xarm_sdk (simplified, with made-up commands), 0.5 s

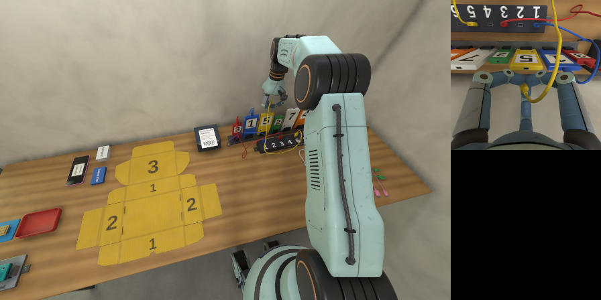R 602 -157 971, -4 0 -100, 50 87 -2, 2, tips 0 -10 131, 6 3 130, -9 6 131. Base. Camera 44 192 1509, 56 -14 -82, -24 -97 0
arm.set_servo_cartesian([601.7, -157.1, 971.4, -179.0, -1.8, 150.1])
arm.set_gripper_position(13)
arm.move_thumb(0.0, -10.4, 131.0)
arm.move_index(5.6, 2.9, 129.6)
arm.move_middle(-8.9, 5.5, 130.8)
base.move(0.0, 0.0, 0.0)

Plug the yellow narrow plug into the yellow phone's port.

arm.set_servo_cartesian([601.1, -157.1, 971.1, -179.0, -1.6, 150.0])
arm.set_gripper_position(2)
arm.move_thumb(0.0, -3.4, 126.0)
arm.move_index(2.6, -0.1, 127.6)
arm.move_middle(-1.9, -3.5, 123.9)
base.move(0.0, -0.2, 0.0)
